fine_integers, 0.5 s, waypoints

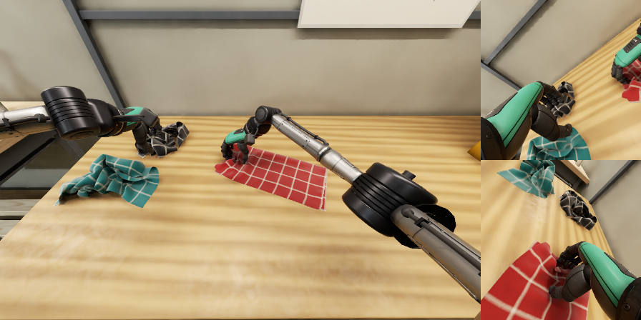R 637 20 835, -1 1 -100, 40 91 0, 50, tips 15 11 124, 21 77 125, 4 76 125, -12 77 122, -28 78 109. L 546 243 988, 25 0 -97, -97 0 -25, 50, tips 15 -14 124, 21 -79 125, 4 -79 125, -12 -79 121, -28 -82 110. Base. Head 0 35. Camera 150 0 1282, 73 0 -68, 0 -100 0
63666,2033,83489,-6471,-30641,-112,5036,1485,1112,12419,2127,7653,12534,404,7644,12509,-1232,7683,12192,-2769,7829,10921,54615,24315,98766,-20882,20832,-2735,5000,1474,-1415,12412,2120,-7899,12532,379,-7931,12530,-1238,-7944,12142,-2795,-8173,10959,0,0,0,-6,6087

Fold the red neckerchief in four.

63419,1343,82955,-6478,-30600,-65,3310,1495,2027,12421,2127,6952,12535,404,7079,12507,-1231,6804,12192,-2775,6936,10921,54709,24329,98710,-20891,20836,-2727,5032,1486,-1393,12412,2116,-7978,12533,382,-7935,12526,-1235,-7960,12144,-2795,-8189,10957,-2,-1,1,-2,6079
